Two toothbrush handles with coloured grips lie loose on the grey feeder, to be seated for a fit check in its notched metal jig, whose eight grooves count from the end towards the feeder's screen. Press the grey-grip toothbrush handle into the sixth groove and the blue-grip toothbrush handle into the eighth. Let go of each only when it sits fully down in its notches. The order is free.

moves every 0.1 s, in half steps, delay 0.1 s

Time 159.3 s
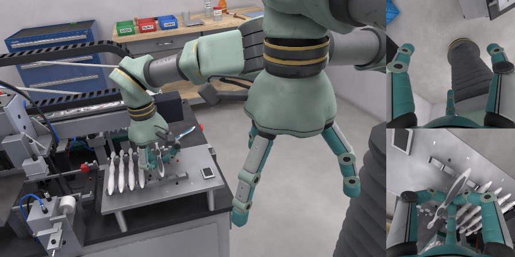C532 R468609383507600502403507479011t500482632i509507630m492508630e528532357 L523562315500600500478500598142t500582647i571459647m429459647e556515254

hold
R502500499
R502504499
R504508499499498498500
R504512499
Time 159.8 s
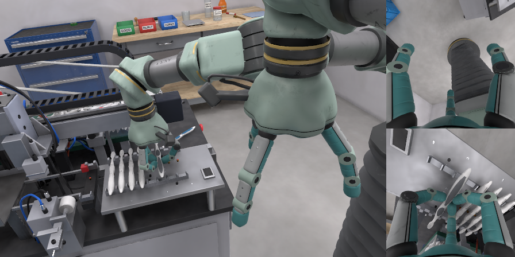C532 R467610383507600502403507479011t500482632i509507630m492508630e528533357 L523562315500600500478500598142t500582647i571459647m429459647e556515254

R504512499
R502514499500500500500
R502512499
R504512499
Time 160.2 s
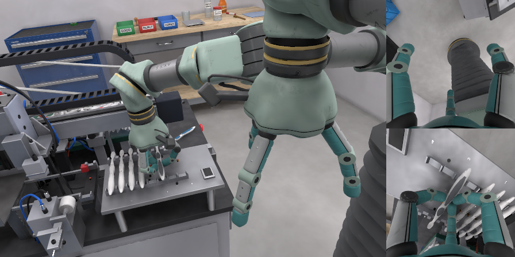C532 R467612383508600502403508478011t500482632i509507630m492508630e527534357 L523562315500600500478500598142t500582647i571459647m429459647e556515254

R504512499m502494497
R504510499
R504510499
R504508499m503496497
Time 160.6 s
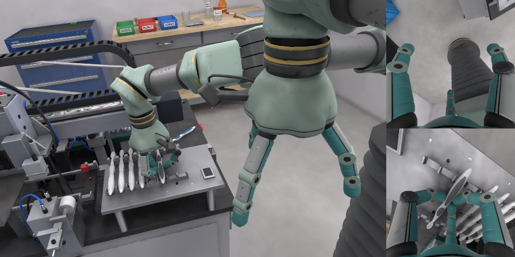C532 R467614383508600502403508478010t500482632i509507630m492507630e527536357 L523562315500600500478500598142t500582647i571459647m429459647e556515254

R504508499
hold
R502498499
hold
hold
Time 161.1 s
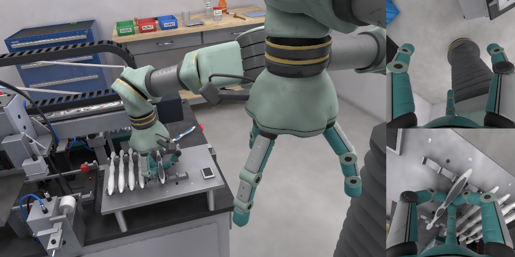C532 R468614383508600502403508478010t500483632i508507629m493507629e527536357 L523562315500600500478500598142t500582647i571459647m429459647e555515254

hold
R504498501
hold
Rt500504498i498497499m501497499
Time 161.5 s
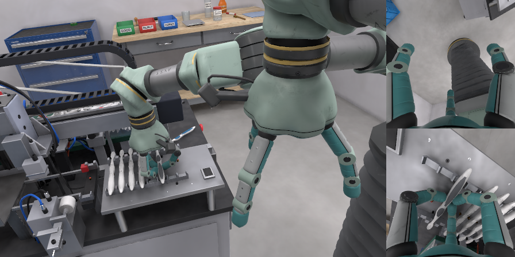C532 R467614383508600502403508478010t500483632i508508629m493508629e527536357 L523562315500600500478500598142t500582647i571459647m429459647e556515254

Rt500501500i500499500m500499500
Rt500499500i501500500m499500500
Rt500498500i502501500m498501500
Rt500496500i503502500m497502500
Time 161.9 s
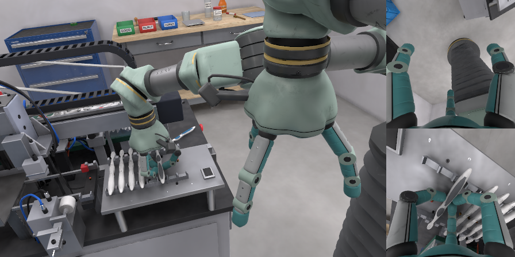C532 R467614383508600502403508478012t500481632i509508630m492508630e527536357 L523562315500600500478500598142t500582647i571459647m429459647e556515254

Rt500495500i507503500m493503500
Ri508503502m491503502
Rt500499500
Rt500501500i504501502m495501502
